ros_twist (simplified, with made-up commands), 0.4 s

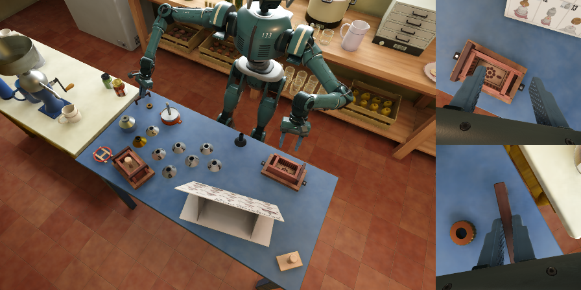R 460 -539 44, 40 -14 -90, -31 -95 1, 12. L 529 366 261, 39 9 -92, 23 -97 0, 56. Base. Camera 1164 370 1152, -47 -26 -85, -48 88 0

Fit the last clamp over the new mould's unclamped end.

right_twist: {linear: {x: -0.001, y: 0.013, z: 0.095}, angular: {x: 0.00, y: 0.00, z: 0.01}}
right_gripper: {position: 0.000}
left_twist: {linear: {x: 0.001, y: -0.001, z: 0.000}, angular: {x: 0.00, y: 0.00, z: 0.00}}
left_gripper: {position: 0.056}
cmd_vel: {linear: {x: 0.000, y: 0.000}, angular: {z: 0.000}}
